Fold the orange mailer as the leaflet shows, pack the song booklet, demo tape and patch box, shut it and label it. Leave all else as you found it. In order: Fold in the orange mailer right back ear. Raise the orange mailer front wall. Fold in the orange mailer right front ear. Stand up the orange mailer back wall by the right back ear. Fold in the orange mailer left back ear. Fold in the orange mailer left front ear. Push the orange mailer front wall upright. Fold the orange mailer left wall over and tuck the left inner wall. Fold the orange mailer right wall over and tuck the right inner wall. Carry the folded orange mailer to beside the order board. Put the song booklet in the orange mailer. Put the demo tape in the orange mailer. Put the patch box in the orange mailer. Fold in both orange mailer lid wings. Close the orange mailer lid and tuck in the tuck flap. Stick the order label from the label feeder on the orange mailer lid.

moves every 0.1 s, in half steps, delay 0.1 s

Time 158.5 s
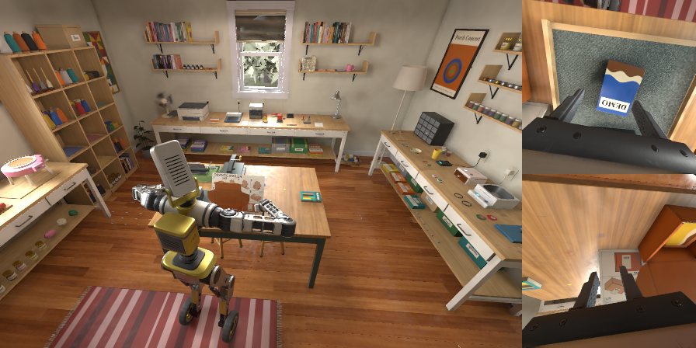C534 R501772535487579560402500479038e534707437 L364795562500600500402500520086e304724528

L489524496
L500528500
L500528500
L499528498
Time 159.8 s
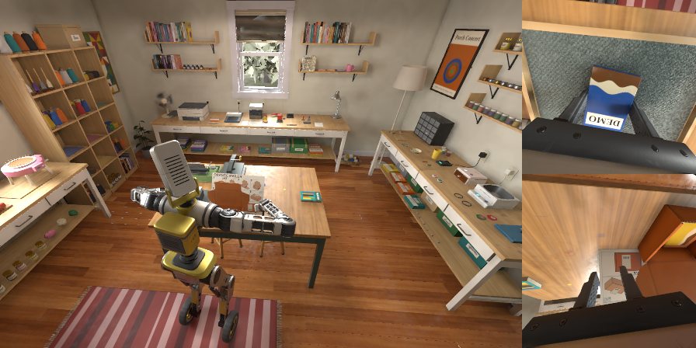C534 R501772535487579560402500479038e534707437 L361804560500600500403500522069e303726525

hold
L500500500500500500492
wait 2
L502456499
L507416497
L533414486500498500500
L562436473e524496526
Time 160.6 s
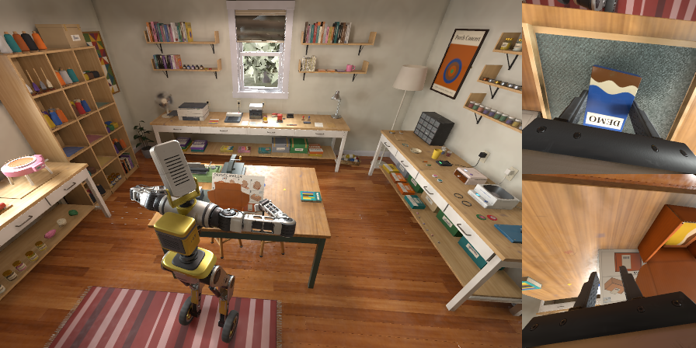C534 R501772535487579560402500479038e534707437 L362795560500600500403500522069e301723525

L583458464500498500500
L589474459500496500500
L593482458
L594482460
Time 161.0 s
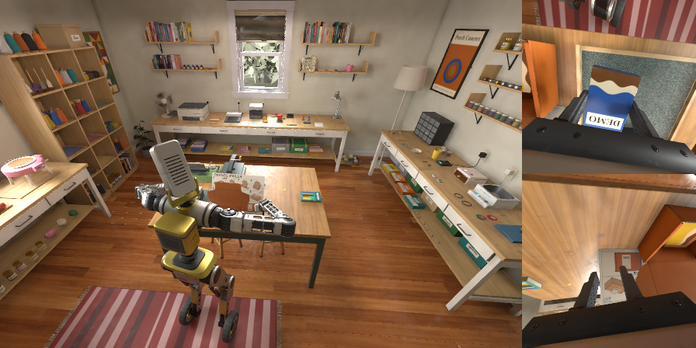C534 R501772535487579560402500479038e534707437 L378785553500600500402500520069e309726532

L593482464499498498500
L594482466499496498500
L596482470e595516533
L599480477500498500500e600508531
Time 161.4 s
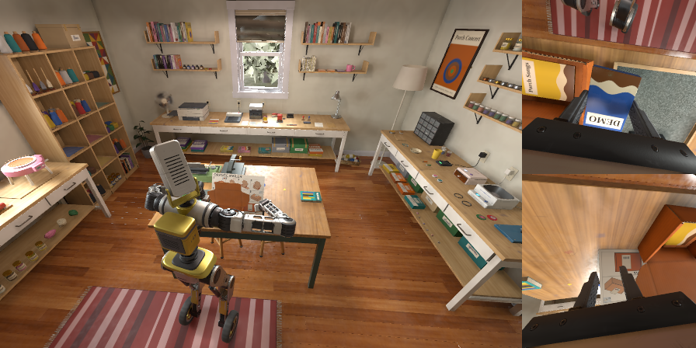C534 R501772535487579560402500479038e534707438 L398781545500600500402500518069e326732539

L598480486500498500500
L600480494500498500500
L599482503
L601484511501498497500
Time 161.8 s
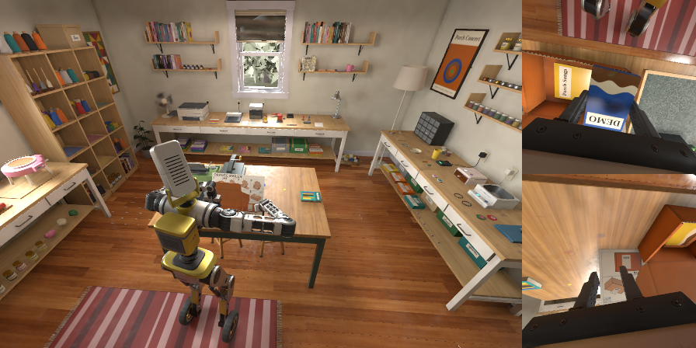C534 R501772535487579560402500479038e534707437 L420777542500600500401500517069e349733545

L601490517501498497500
L596500520500496500500
L575526518
L549544514501498497500
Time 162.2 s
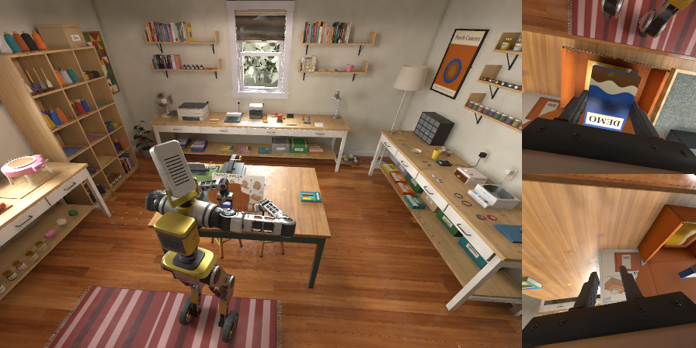C534 R501772535487579560402500479038e534707437 L441775545499600499401499514069e370731544

L525538509
L511520506
L503510503
L501506502
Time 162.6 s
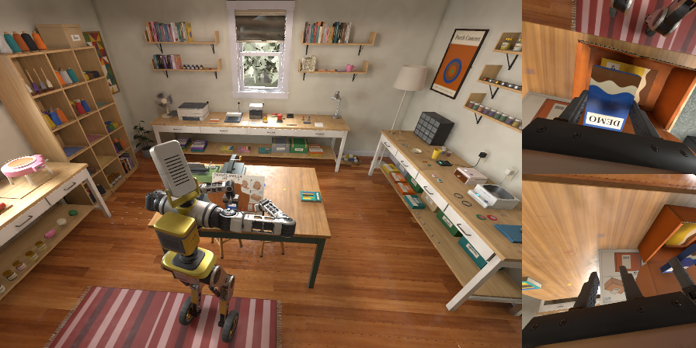C534 R501772535487579560402500479038e534707437 L449782547500600500401500513069e377733542

hold
hold
hold
L499512498
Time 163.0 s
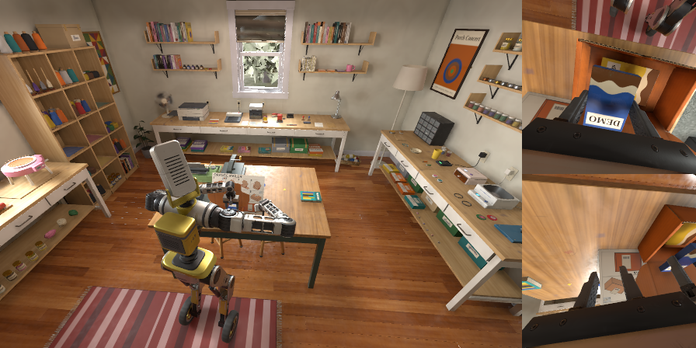C534 R501772535487579560402500479038e534707437 L449783547500600500401500514069e377733541

L499526498500498500500
L500542500
L500554500e502516490
L502562499e503518488
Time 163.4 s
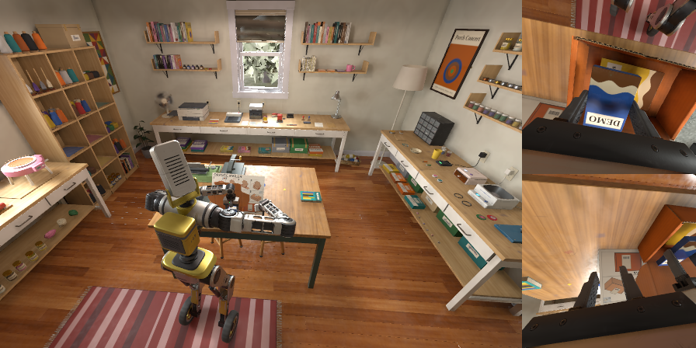C534 R501772535487579560402500479038e534707437 L449790547500600500401500513069e377735540

L500560500e505520487
L500550500e504516489
L500536500
L500518500
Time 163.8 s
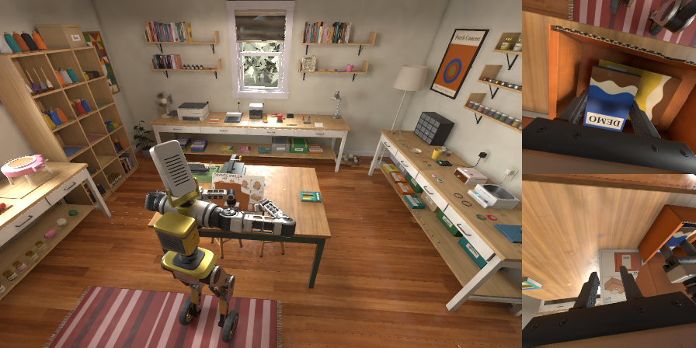C534 R501772535487579560402500479038e534707437 L449802547500600500401500513069e378739538

L500508500500500500510
L500500500
hold
hold
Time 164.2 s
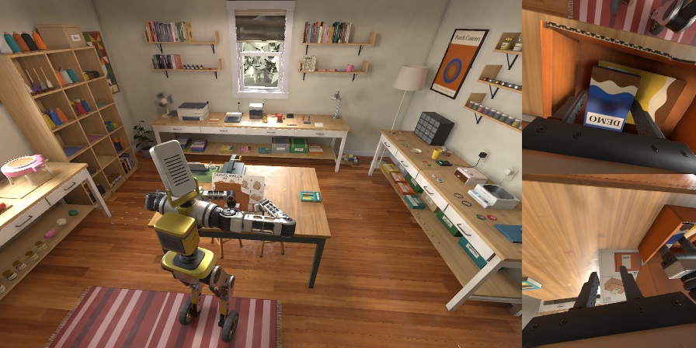C534 R501772535487579560402500479038e534707437 L449803547500600500401500513079e378740537

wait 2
L500456500
L498410501500502500500
L486396502500514500500
L467410505501526502500
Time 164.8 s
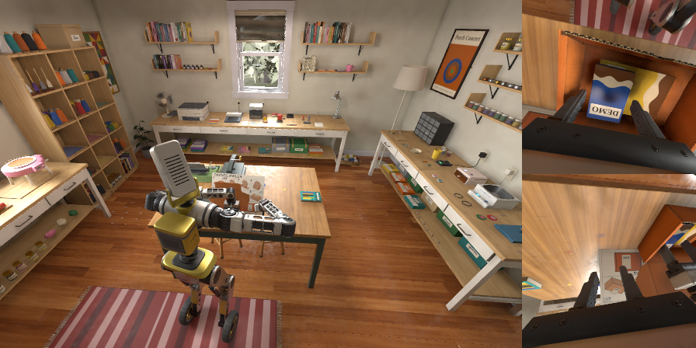C534 R501772535487579560402500479038e534707437 L449794547501600500401501513079e377737539

L439432511501532502500
L412452514498534501500e417476529
L399466517498532501500
L397474523500528500522
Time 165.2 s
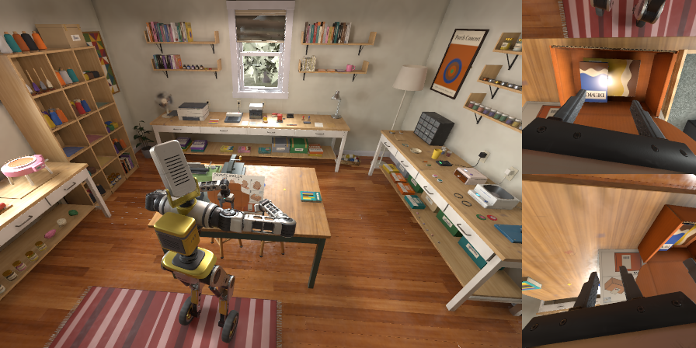C534 R501772535487579560402500479038e534707437 L437778549500600500406500535079e365731546

R500500500 L396482525498526501500
L394484528498526501500
L397486533499526503500
L401486538501528502500
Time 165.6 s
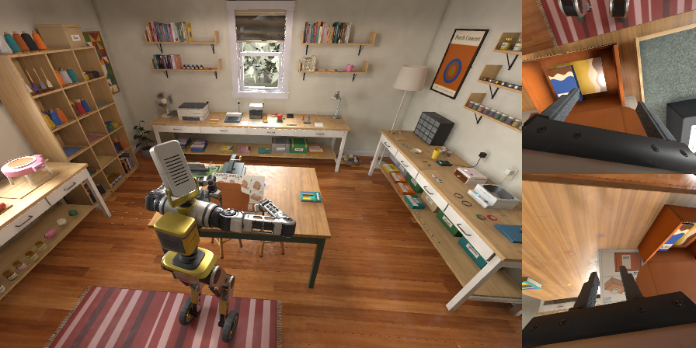C534 R501772535487579560402500479038e534707437 L414773554501600500415501553101e342727547

L404488546500528500500
L407490551500528500500
L409492557499528503500e435470480
L411494562499530503500e444468481
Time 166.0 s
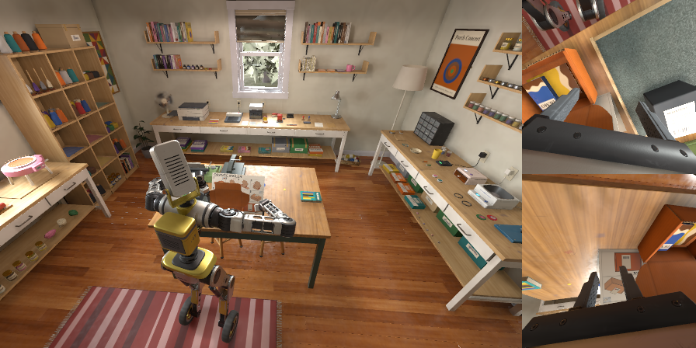C534 R501772535487579560402500479038e534707437 L393771564501600500428500570101e324722543

L416498567500530500500
L417502570500530500500
L420506572500530500500
L422510573501530502500
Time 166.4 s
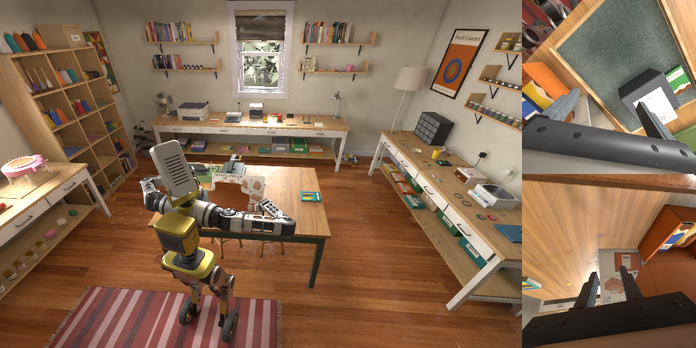C534 R501772535487579560402500479038e534707437 L374770578500600499445501584101e314717538

L423516574503530501500
L425522574502530499500
L424528572500530500500
L426534571501532502500
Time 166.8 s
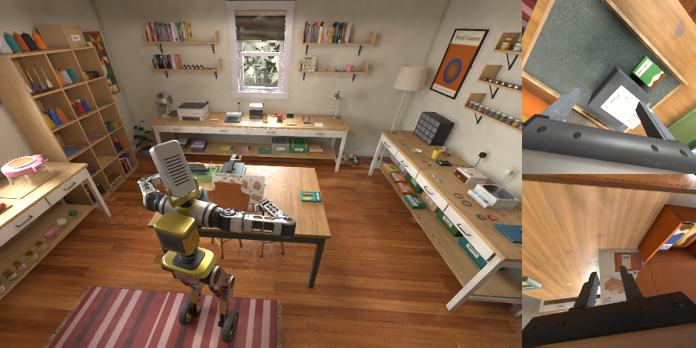C534 R501772535487579560402500479038e534707437 L357773594501600500465501594101e312716537

L429542568503536501500
L437552562503538501500
L455564543501534502500
L475572524501528502500
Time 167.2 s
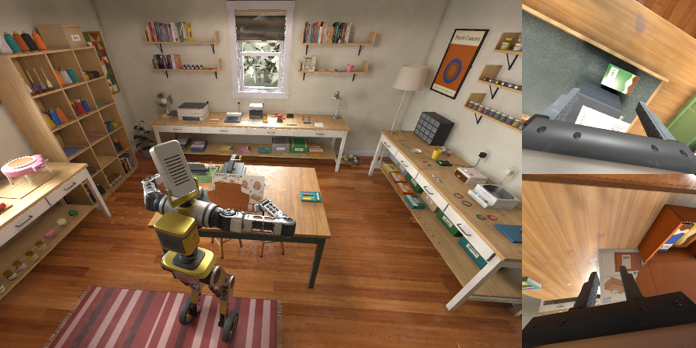C534 R501772535487579560402500479038e534707437 L342782608500600500490500600101e318718541

L490554511503518501500
L498526505502508499500
L501510502
L501506502500502500500
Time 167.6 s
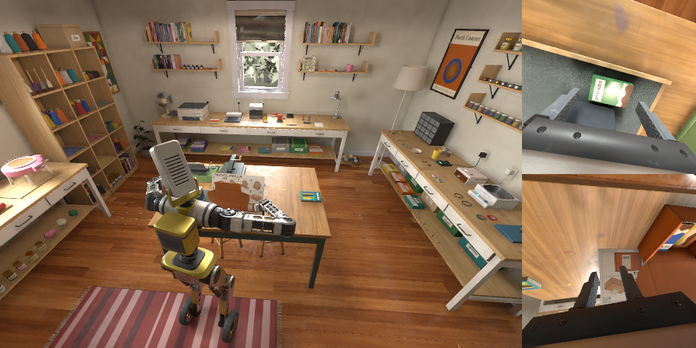C534 R501772535487579560402500479038e534707437 L338793611500600500504500600101e323723542

hold
hold
hold
L502516499
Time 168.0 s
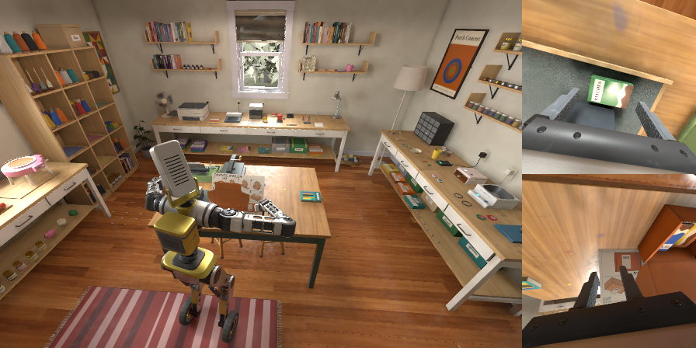C534 R501772535487579560402500479038e534707437 L338794611501600500505500600101e324723543

L502534499501502502500
L502538499
L502530499
L500526500
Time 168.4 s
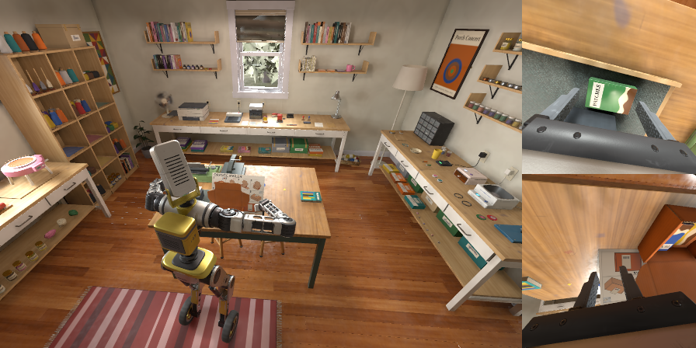C534 R501772535487579560402500479038e534707437 L338800611500600500506500600101e326725543

L500526500
L500516500
L500506500
L500500500
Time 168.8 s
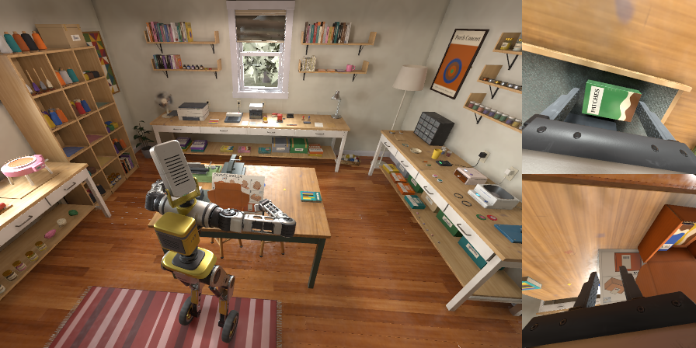C534 R501772535487579560402500479038e534707437 L338804611500600500506500600101e329727543

L500500500500500500478
hold
hold
hold
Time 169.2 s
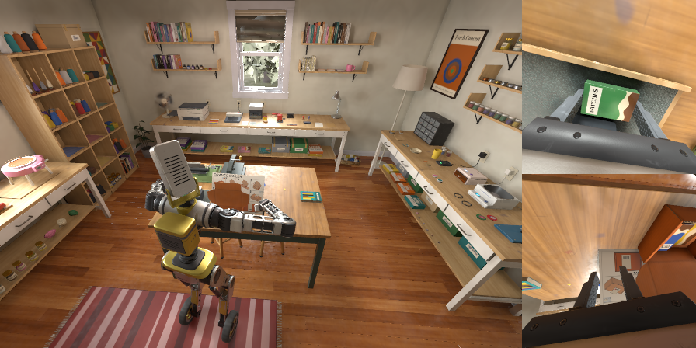C534 R501772535487579560402500479038e534707437 L338804611500600500506500600083e329727543

hold
L500500500500500500494
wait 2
L499456498e471474499
L495416493
L474410470499502498500
L461430445
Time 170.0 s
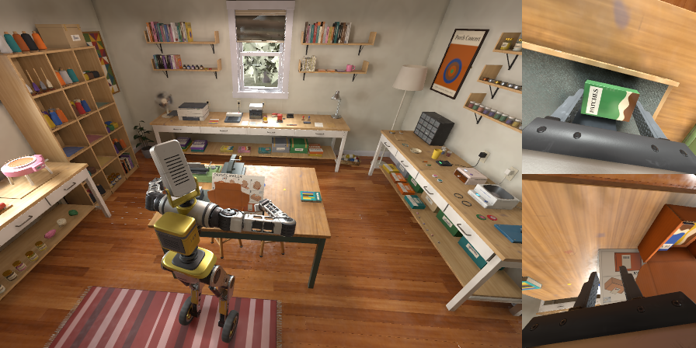C534 R501772535487579560402500479038e534707438 L338795611499600500506500600083e323723542

L462450421
L478464407500502500500
L506474404
L534478407497502499500
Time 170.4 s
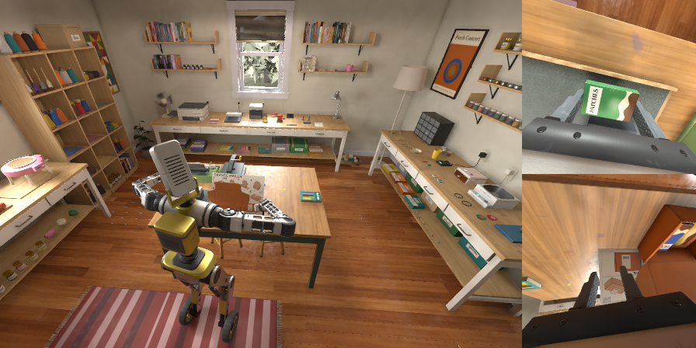C534 R501772535487579560402500479038e534707438 L331784596500600501508499600083e303716530

L557482415
L570486424497502499500
L580488433
L587490439
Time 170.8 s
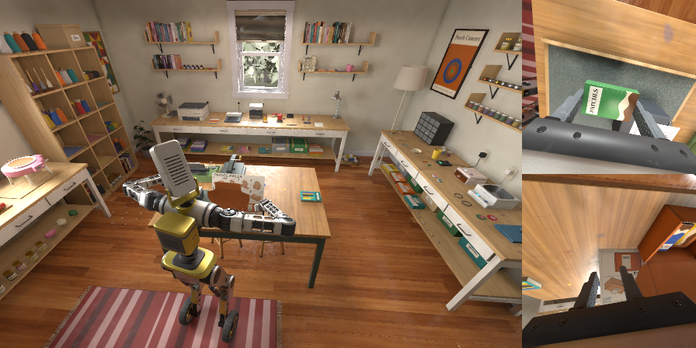C534 R501772535487579560402500479038e534707438 L342779577500600501509499600083e296713523

L591490443e521510524
L593490449500502500500e531514532
L593490453e540520537
L594492455e550522541
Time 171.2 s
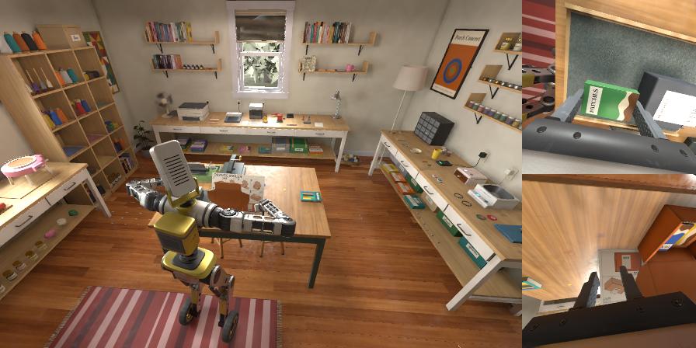C534 R501772535487579560402500479038e534707438 L361777565500600501510499600083e300715527

L596492461
L600492464499502498500
L601492465
L600492470
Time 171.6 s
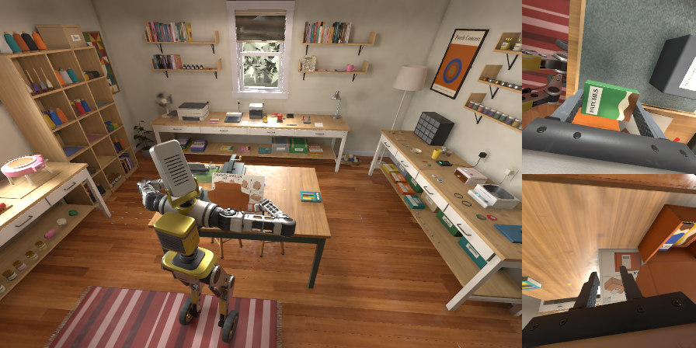C534 R501772535487579560402500479038e534707438 L382775556500600500510500599083e313721537

L601494476
L602496480500502500500
L603500482
L598508486500502500500e597508519
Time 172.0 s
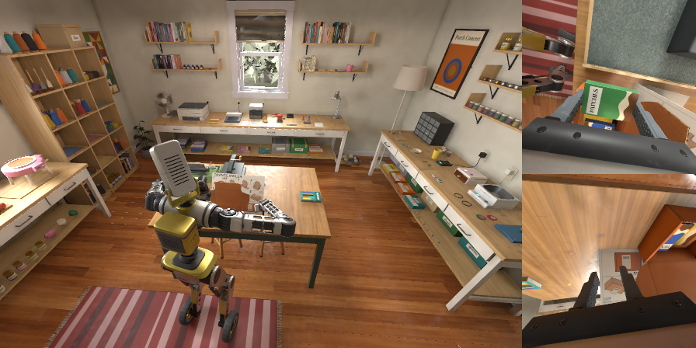C534 R501772535487579560402500479038e534707438 L404774551500600500511500599083e332725545

L577532493
L553550497499502498500
L528540499
L513520499
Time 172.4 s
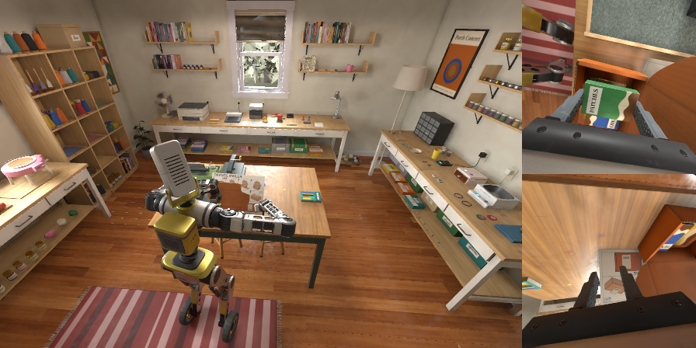C534 R501772535487579560402500479038e534707438 L421780549500600500512501599083e349729547

L504508500
L502504499
hold
hold
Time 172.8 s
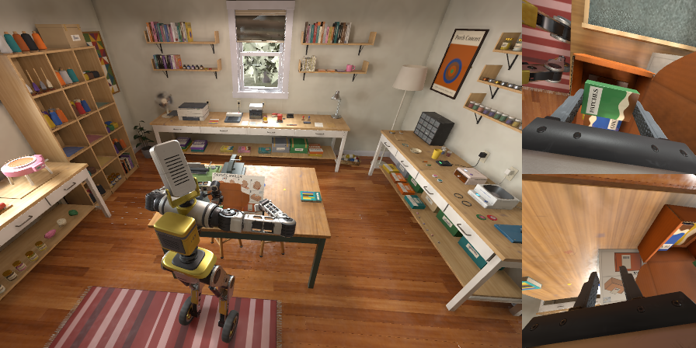C534 R501772535487579560402500479038e534707438 L423783549500600500513500599083e351730546

L500512500
L500526500
L500544500
L500556500
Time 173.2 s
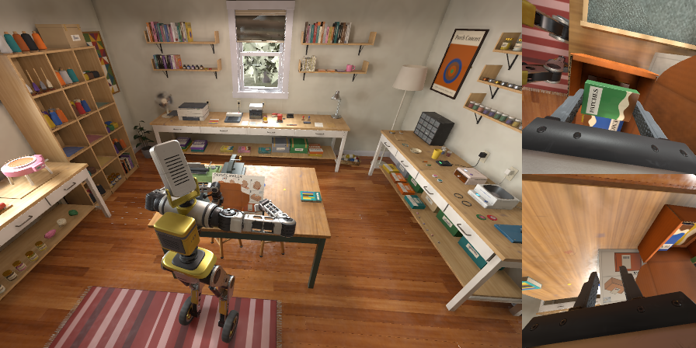C534 R501772535487579560402500479038e534707438 L423787549500600499513500599083e351731546

L500562500
L500560500
L500550500
L500536500
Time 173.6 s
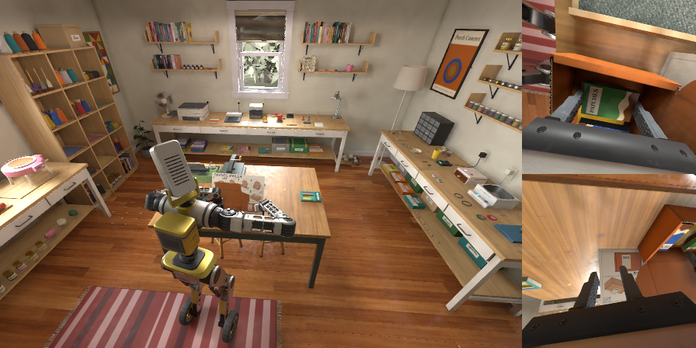C534 R501772535487579560402500479038e534707438 L423800549500600499513501599083e351737543

L500520500
L500506500500500500511
hold
hold
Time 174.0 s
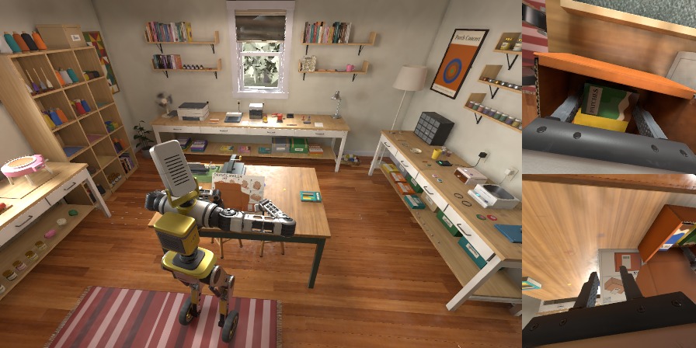C534 R501772535487579560402500479038e534707438 L423804549500600499513501599094e352739542

hold
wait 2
R489496516504476498500 L500456500
R477490534506454498500 L498412501502500499500
R474486542507446497500 L494396501501500493500e475456522
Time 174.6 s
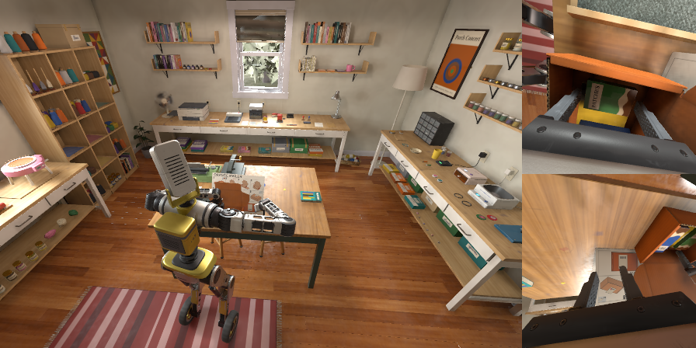C534 R500771537481578559405501468038e534707438 L423797549500600500513500599094e351737543

R474486540507444497500 L482404499499500483500
R473486538507444497500 L458422498500502474500
R474486540508444499500 L432440499500502470460
R474486540509444501500 L416456503499502468460
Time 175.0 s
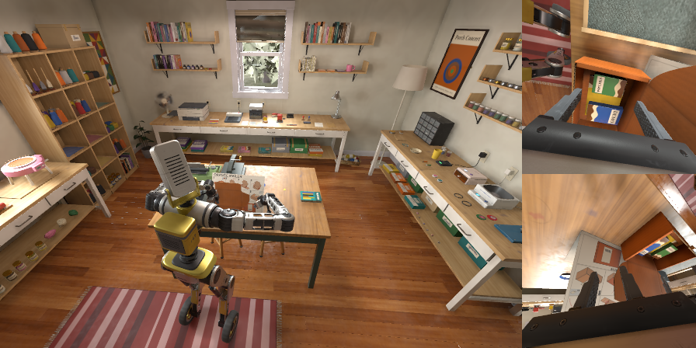C534 R493768547456576549430505429038e533710451 L414777548518598501513497599079e333729544

R474486540509446501500 L413462509499502468460
R473488538507446501500e481514573 L414462517499502468484
R473488538508446503500e475514583 L420460528500504465500
R475486537508448503500e469512581 L441462549500504461500
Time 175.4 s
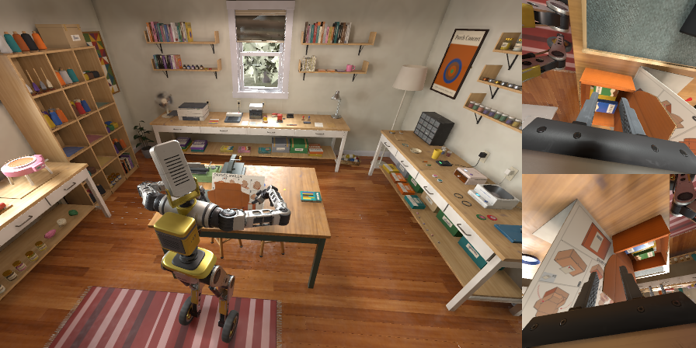C534 R488765554440573534459509409038e530713462 L398769551539592500514494599038e310724534

R479490531505454502500 L463468570501502456500
R485494522504470500500 L496480582502502458500
R494498511503486501500 L522492577502502464500
R500498504 L526498550500502476500
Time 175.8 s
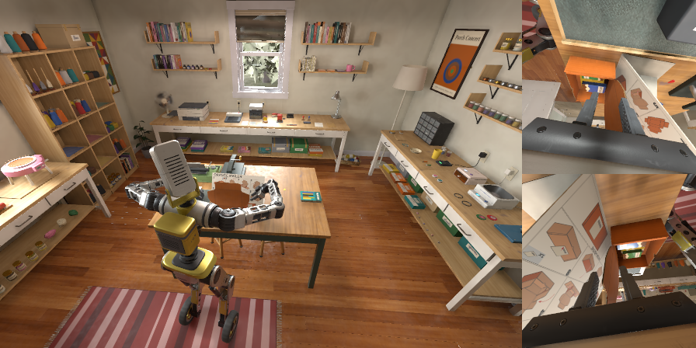C534 R484763560431570518486512402038e524716478 L393763566565576500513489599038e298718524

R501500502500498500500 L513500525500500489500
R498498501 L504500509500500496500
L502500506
hold
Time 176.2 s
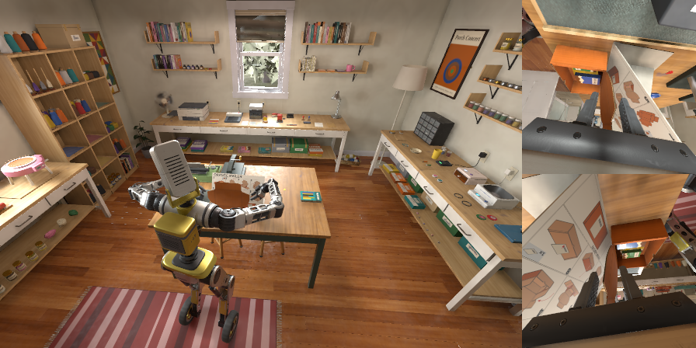C534 R484763560431570517488512401038e523716479 L395763571571570500513488598038e301722526

L502500499500500500500
hold
hold
R485518506500496500500 L515516500
R468534512500492500500 L533532501
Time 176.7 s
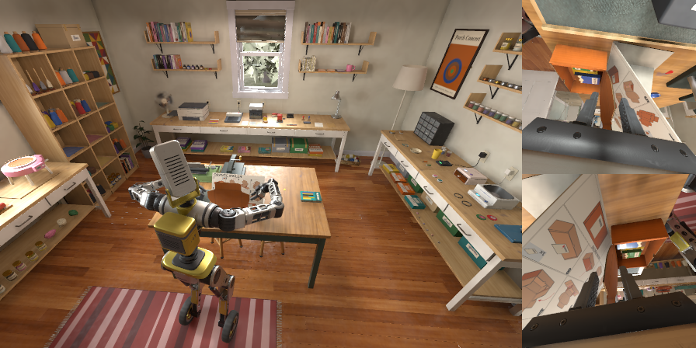C534 R484763560431570517488512402038e523716479 L396763572571570500513488598038e301722526

R461542515499490498500 L541542500
R464538511499492498462 L536538498498500501462e527518517
R476522495491494499500 L521522489490500502500
R492506482484498503500 L505504481484500503500
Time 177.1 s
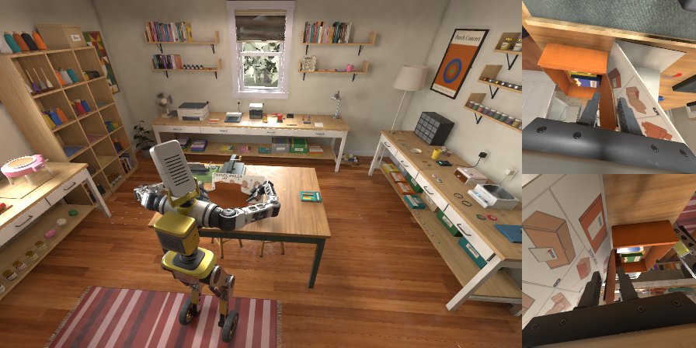C534 R476772563430571512494511401014e518720485 L404771571571570498513489599017e306727529

R499500487487500501500 L498500486487500501500
L499500494
R499500498
hold
R499500498500500500500
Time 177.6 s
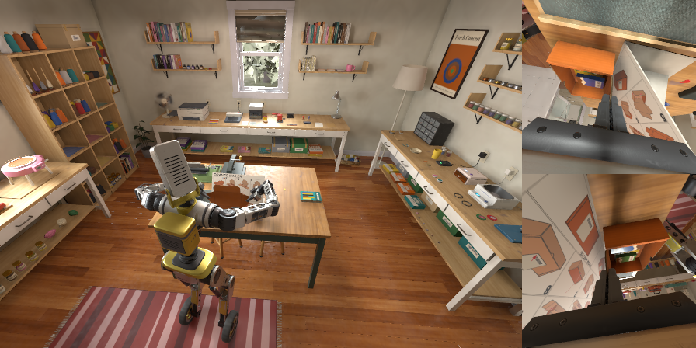C534 R476772560430571506495503400002e517720486 L404772569570571493513497599002e307727530

hold
R499500498500504500504 L500500500500496500504
R499500494500520500500 L499500494500480500500
R497500488501538502500e538492442 L499500487500462500500
R495500483501548502500 L501502482499454498500
